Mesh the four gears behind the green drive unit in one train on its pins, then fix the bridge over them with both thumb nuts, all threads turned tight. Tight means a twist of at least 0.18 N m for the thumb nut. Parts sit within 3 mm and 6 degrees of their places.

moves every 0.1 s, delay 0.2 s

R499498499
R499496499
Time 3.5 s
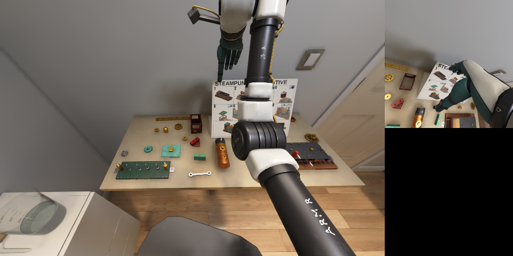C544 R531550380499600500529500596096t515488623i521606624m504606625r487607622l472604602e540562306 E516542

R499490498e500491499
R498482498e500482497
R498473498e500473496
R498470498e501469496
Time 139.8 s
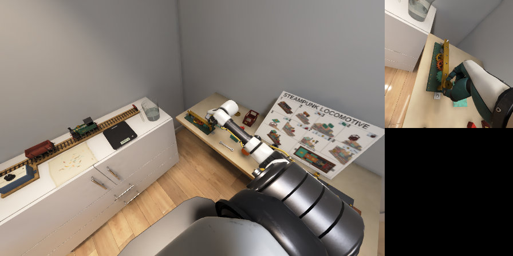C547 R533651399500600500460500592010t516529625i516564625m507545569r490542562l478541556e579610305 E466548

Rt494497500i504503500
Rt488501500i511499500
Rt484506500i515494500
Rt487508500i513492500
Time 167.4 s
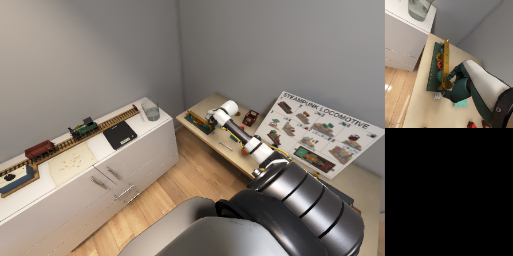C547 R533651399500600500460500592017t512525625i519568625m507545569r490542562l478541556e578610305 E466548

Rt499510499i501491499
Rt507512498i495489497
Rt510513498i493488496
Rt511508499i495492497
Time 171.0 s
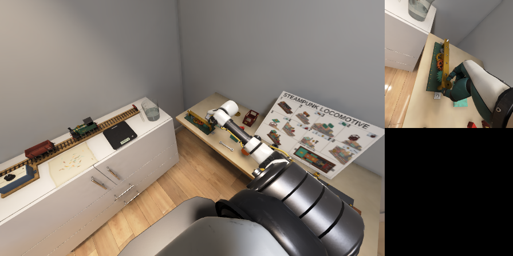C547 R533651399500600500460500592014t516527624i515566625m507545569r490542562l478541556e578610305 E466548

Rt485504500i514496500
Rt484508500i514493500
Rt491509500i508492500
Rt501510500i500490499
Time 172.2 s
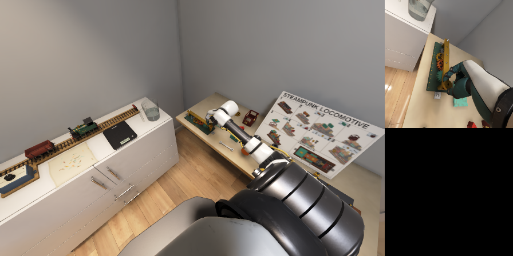C547 R533651399500600500460500591004t502533624i525559625m507545569r490542562l478541556e578610305 E466548

Rt515511497i494491496
Rt515512497
Ri497489497
Rt510509498i498492498
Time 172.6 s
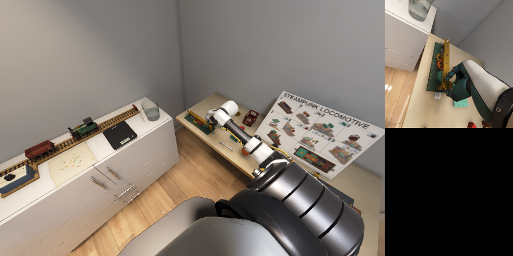C547 R533651399500600500459500591009t506530624i519562625m507545569r490542562l478541556e578610305 E466548

Rt509501499i498500499
Rt509495500i498505500
Ri499505500
Rt502497500
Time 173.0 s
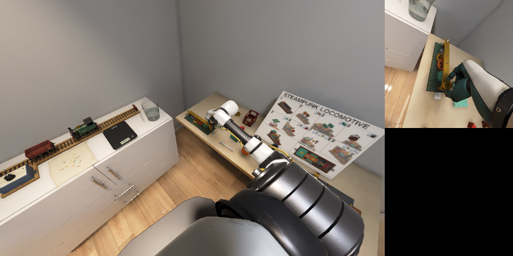C547 R533651399500600500459500591012t512528624i515565625m507545569r490542562l478541556e579610305 E466548

hold
Rt499500500i501500500
R499499499t500501500i500499500
Rt499500500i500501500m500500502r500499501l500500501
Ri500501500m499499504r499500502l500500502
hold
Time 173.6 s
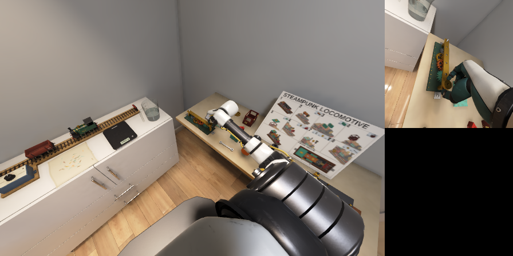C547 R533651399500600500460500592017t516525624i515568626m507545569r490542562l478541556e578610305 E466548

Rt500503501i500494500m500499503r500499503l501498503
R500498500i500494500
R500498500500501500500t500504501i500494500m500500501
Rt500505500i500499500
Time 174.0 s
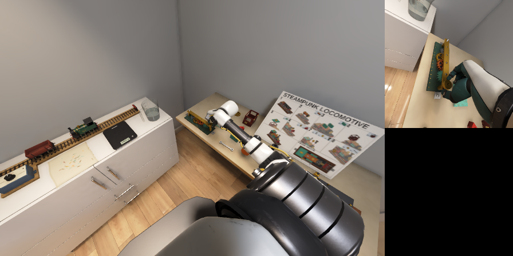C547 R533651399500600500460500592013t515527625i515566626m506543574r490540566l479539560e578610305 E466548

R500499500500502500500t500505499i501494499
R501499500t501518494i503480493m500500498r500500498l500501498
Rt503531487i506468486m500500497r500500497l501500497
R501498500500501500500t504536484i507464482m500500497
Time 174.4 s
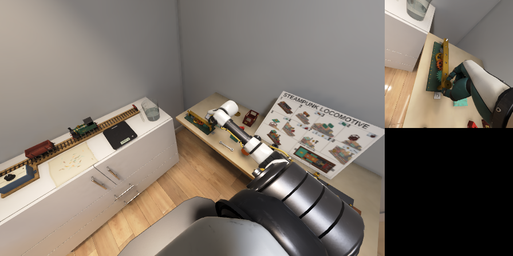C547 R533651400500600500462500592010t516529625i516564626m506543574r490540566l479539560e578610305 E466548

R500498500500502500500i507465483m500500497r500500497l501500497
Rm500500497r500500497
R500498500501503500500m500500497l500500497
R500498500501506500500t503536484m500500497r500500497l500500498
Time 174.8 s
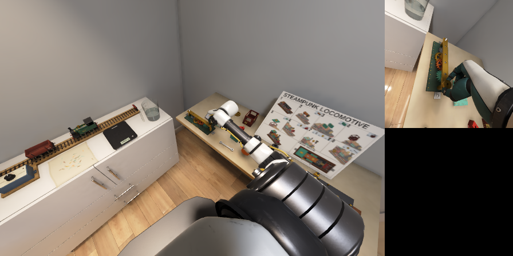C547 R534651400500600500463500593009t516530625i515563625m506544570r490540562l479539556e578611305 E466548

R500498499500509500500
R500498500500510499500m500500497r500501497l500501498
R500498500500511499500
R500498499500511500500m500500497l500501498
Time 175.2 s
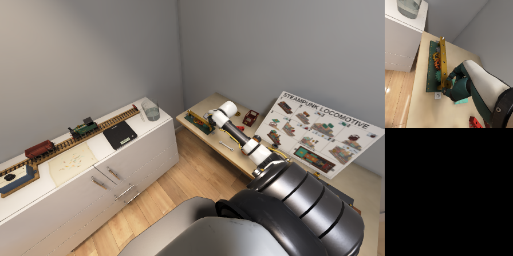C547 R534651400499600500473500596009t516529625i516563625m506544567r491540559l479540553e576613304 E466548

R500498499500510500500m500501498r499501499
R500498499500510500500
R500498499500510499500
R500498499500511499500m500501499r500501499l500501499
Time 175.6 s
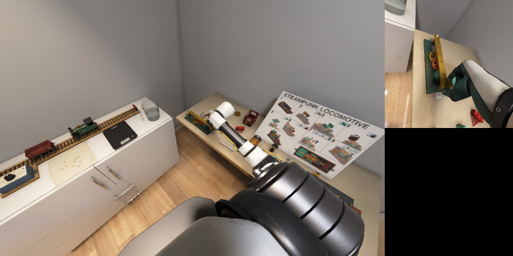C547 R534651400499600500486500599009t515530625i516563625m506544564r490541557l479541552e573615304 E466548

R500498499500511499500
R500498499500510500500
R500498499500510500500
R500498499501510500500
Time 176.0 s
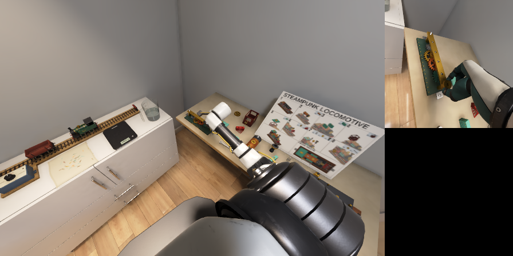C547 R534651400500600500501500600010t515529625i516563625m506545563r490542556l478541551e568618303 E466548

R500498499501511500500
R500498499500510500500
R500498499500510500500
R500498499500510499500
